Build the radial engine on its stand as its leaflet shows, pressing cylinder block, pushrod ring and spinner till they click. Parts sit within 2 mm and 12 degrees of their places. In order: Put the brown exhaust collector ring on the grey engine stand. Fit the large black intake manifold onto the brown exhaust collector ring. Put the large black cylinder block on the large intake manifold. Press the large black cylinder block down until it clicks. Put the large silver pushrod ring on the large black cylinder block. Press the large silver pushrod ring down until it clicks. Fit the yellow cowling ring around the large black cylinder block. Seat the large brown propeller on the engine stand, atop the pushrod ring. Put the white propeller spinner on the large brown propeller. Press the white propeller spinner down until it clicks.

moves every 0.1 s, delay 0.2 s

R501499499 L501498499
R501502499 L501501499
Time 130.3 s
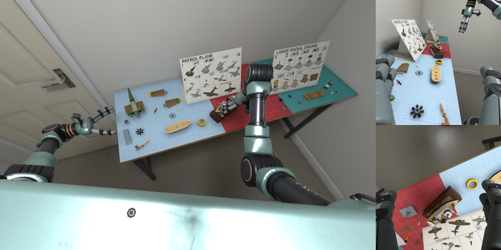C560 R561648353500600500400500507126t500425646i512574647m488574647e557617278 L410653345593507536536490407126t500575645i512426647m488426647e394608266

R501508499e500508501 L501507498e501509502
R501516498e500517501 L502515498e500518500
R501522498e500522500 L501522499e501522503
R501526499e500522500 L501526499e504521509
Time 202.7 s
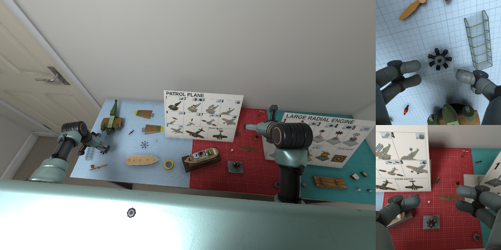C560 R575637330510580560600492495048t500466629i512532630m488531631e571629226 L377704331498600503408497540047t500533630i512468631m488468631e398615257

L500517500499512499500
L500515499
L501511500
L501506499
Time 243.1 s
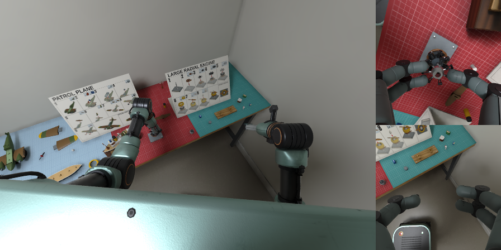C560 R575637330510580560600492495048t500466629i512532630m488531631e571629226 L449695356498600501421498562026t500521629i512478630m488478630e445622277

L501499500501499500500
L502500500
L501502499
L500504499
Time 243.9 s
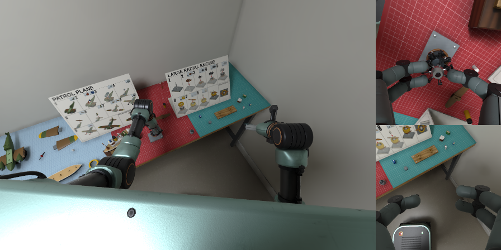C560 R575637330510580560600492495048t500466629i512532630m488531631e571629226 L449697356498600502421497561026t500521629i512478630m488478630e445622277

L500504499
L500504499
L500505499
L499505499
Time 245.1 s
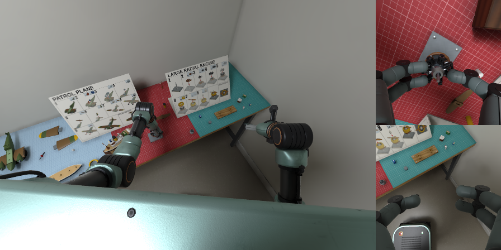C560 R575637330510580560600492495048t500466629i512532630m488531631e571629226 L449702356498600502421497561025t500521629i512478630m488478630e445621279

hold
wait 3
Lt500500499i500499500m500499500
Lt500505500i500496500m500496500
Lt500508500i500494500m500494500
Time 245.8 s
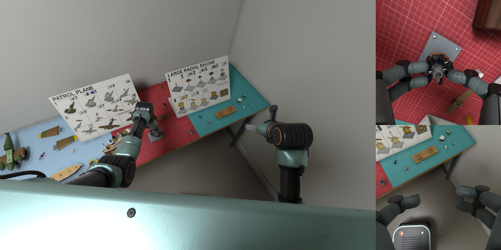C560 R575637330510580560600492495048t500466629i512532630m488531631e571629226 L449702356498600502421497561025t500521629i512478630m488478630e445621278

Lt500509501i500494501m500494501
Lt500505500
Lt500502500i500498500m500498500
hold
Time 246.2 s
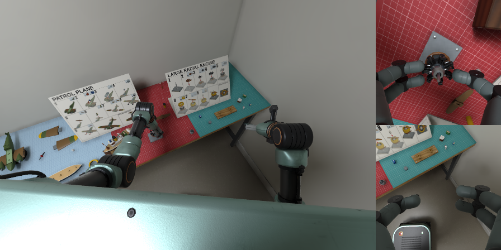C560 R575637330510580560600492495048t500466629i512532630m488531631e571629226 L449702356498600502421497561039t500529629i512473631m488473631e445621278

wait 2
L500498499
L500495499
L500492499
L500491499
L500492499
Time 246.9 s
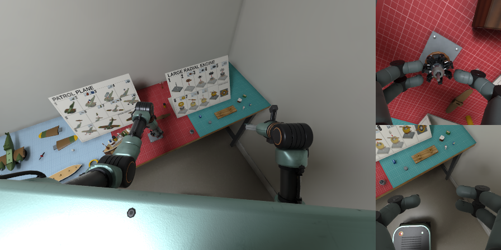C560 R575637330510580560600492495048t500466629i512532630m488531631e571629226 L449701356498600502421497561041t500530629i512471630m488471630e445622278

L500494499
hold
hold
Lt500498500i500501500m500501500
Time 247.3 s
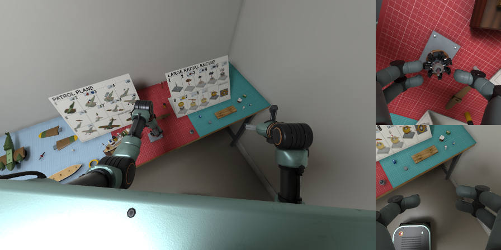C560 R575637330510580560600492495048t500466629i512532630m488531631e571629226 L449699356498600502421497561041t500530629i512471630m488471630e445622277

Lt500489500i500509500m500509500
Lt500487500i500512500m500512500
Li500512500m500512500
Lt500494500i500510500m500510500
Lt500496500i500505500m500505500
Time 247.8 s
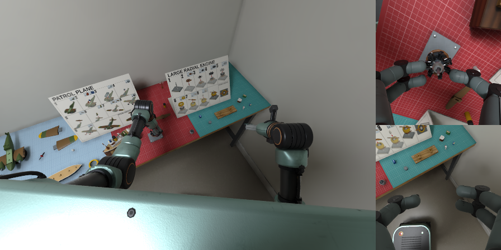C560 R575637330510580560600492495048t500466629i512532630m488531631e571629226 L449699356498600502421497561022t500519629i512480631m488480631e445622277

Lt500506500i500501500m500501500
Lt500497496i500507497m500507497
Lt500498500i500502500m500502500
Lt500495501
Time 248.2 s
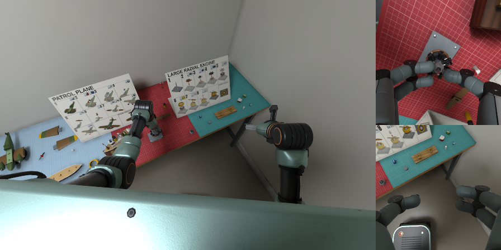C560 R575637330510580560600492495048t500466629i512532630m488531631e571629226 L449698356498600502421497561015t500518629i512486631m488486631e445622277

Lt500494498i500505498m500505498
L499500498t500486491i500511493m500511493
L499500498499500499500t500500501i500498501m500498501
L500502498
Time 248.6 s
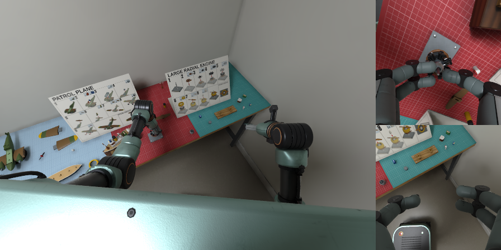C560 R575637330510580560600492495048t500466629i512532630m488531631e571629226 L449698356498600502421497561006t500513629i512490630m488490630e445622277

L501504497499500499500t500507505
L500505498t500504502
L500504499t500501500
L500504498t500501501
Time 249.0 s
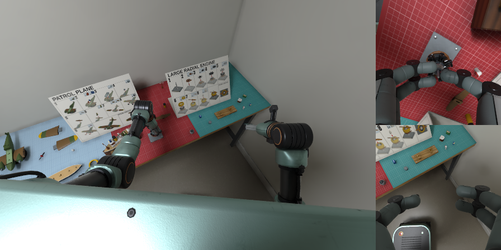C560 R575637330510580560600492495048t500466629i512532630m488531631e571629226 L449700355499600501421499561006t500512629i512489630m488489630e445622278

L500505498
L500507497t500502503
L500508497
L500509496t500503504
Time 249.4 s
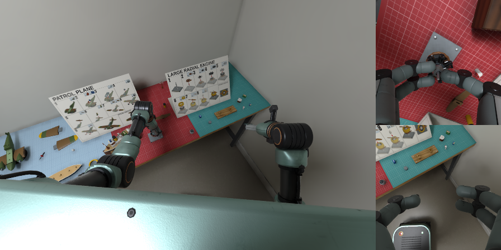C560 R575637330510580560600492495048t500466629i512532630m488531631e571629226 L449701356499600501421499561007t500512627i512488631m488488631e445621279

L500510496i500501500m500501500
L500512495t500500502i500503499m500503499
L500514495t500500502
L500515494
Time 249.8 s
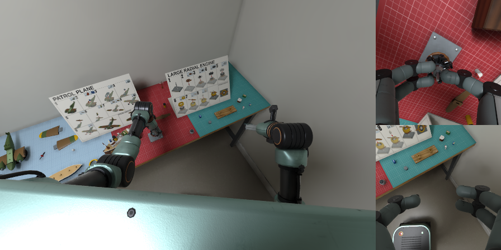C559 R575637331510580560600492495048t500466629i512532630m488531631e571629227 L449701357499600502421498561007t500512626i512488631m488487630e444621280

L500515494
L499516494t500500504i500502500
Li500503500m500503500
Lt500499503m500504499
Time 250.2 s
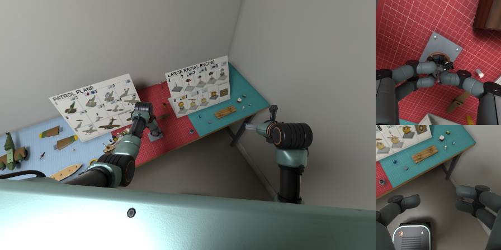C559 R575637331509579560600492495048t500466629i512532630m488531631e570629227 L449702357499600502421498561005t500511624i512489629m488488629e444621281

Li500503499
Lt500498503i500504499
L499509496m500505499
L499501498
L500497499t500499501i500502499m500502499
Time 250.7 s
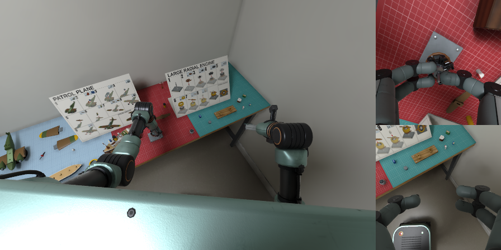C559 R575637331509579560600492495048t500466629i512532630m488531631e570629227 L449702357500600502421498561005t500511623i512489629m488488629e444621281

L500497499t500501499i500500499m500500499
L500496499t500502499i500498499m500498499
L500495499t500504500i500497499m500497499
L500495499t500505500i500496499m500495500
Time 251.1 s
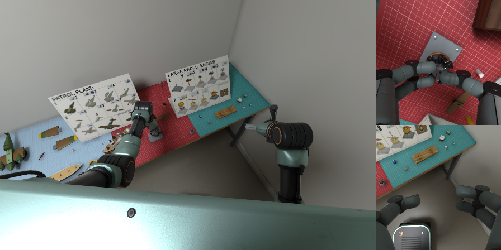C560 R575637330510580560600492495048t500466629i512532630m488531631e571629226 L449701355500600500421499561005t500511624i512489630m488488630e445621278

L500496498t500513504i500487501m500488501
L500496499t500518505i500483501m500484501
L500496499502500500500i500485502
L500488499t500509502m500492500
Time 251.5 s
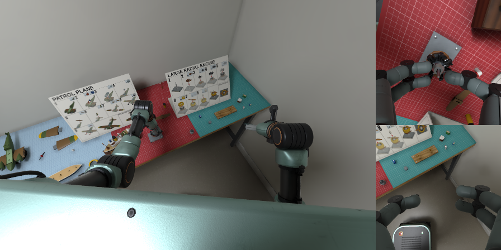C560 R575637330510580560600492495048t500466629i512532630m488531631e571629226 L449700356499600501421499561023t500520626i512481630m488480630e445621278

L500476498t500504501i500496500m500496500
L500472498t500502501
L500477499t500501500
L500485500
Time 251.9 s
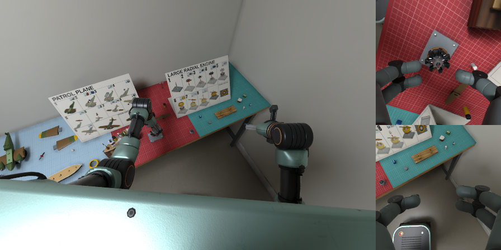C560 R575637330510580560600492495048t500466629i512532630m488531631e571629226 L449693356499600503421498561046t500532629i512469631m488469630e445623276

hold
hold
hold
hold
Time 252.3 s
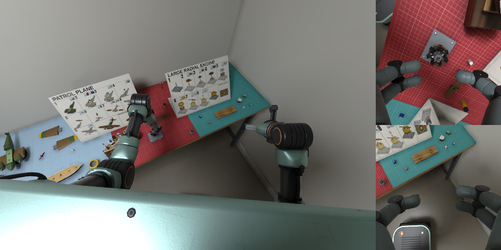C560 R575637330510580560600492495048t500466629i512532630m488531631e571629226 L449688356499600502421498561047t500533629i512469630m488468630e444623275

Lt500502503i500497503m500498503
Lt500511511i500488511m500488511
Lt500526516i500473516m500473516
Lt500534513i500466513m500466513
Lt500529505i500472505m500472505
Lt500518500i500484500m500484500
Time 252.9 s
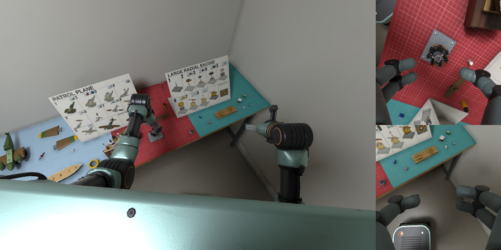C560 R575637330510580560600492495048t500466629i512532630m488531631e571629226 L449688356499600502421498561073t500545641i512455642m488455642e444623275

hold
hold
L499498498501500500500t500499500i500501500m500501500
L495493497504503501500t500490500i500510500m500510500
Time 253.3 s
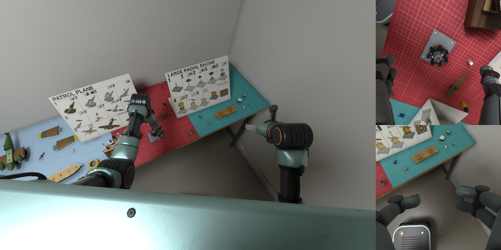C560 R575637330510580560600492495048t500466629i512532630m488531631e571629226 L449688356499600502421498561126t500575646i512426646m488426646e444623275

L490486495507507502500t500488500i500512500m500512500
L484476491512512504500t500489500i500511500m500511500
L477468489517517506500t500492500i500511500m500511500
L474464488519520508500t500494500i500511500m500511500
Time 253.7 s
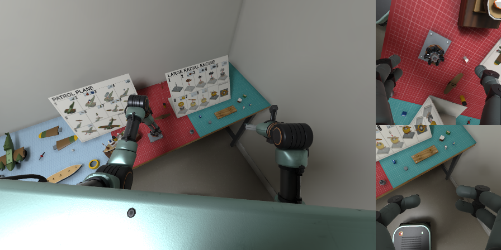C560 R575637330510580560600492495048t500466629i512532630m488531631e571629225 L447684355498599510425492566111t500565646i512437647m488437647e443625271

L472461487520521510500t500495500i500511500m500511500
L472461486519520511500t500494499i500511500m500511500
L471464485517520513500t500493499i500504500m500504500
L469469481513520516500t500492500i500505500m500504500
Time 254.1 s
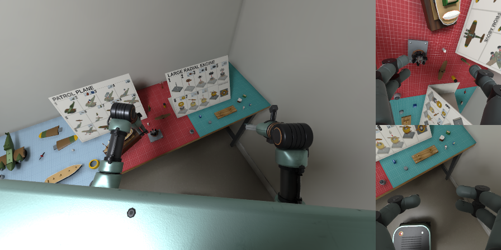C560 R575637330509580560600492495048t500466629i512532630m488531631e571629226 L436668351492592538449463578090t500557646i512449647m488449647e435629253

L468476475507520519500t500492500i500504500m500504500
L465482468500520522500t500498500i500504500
L463488463494520523500t500481498i500517498m500518498
L463496460491519523500t500498500i500501500m500501500
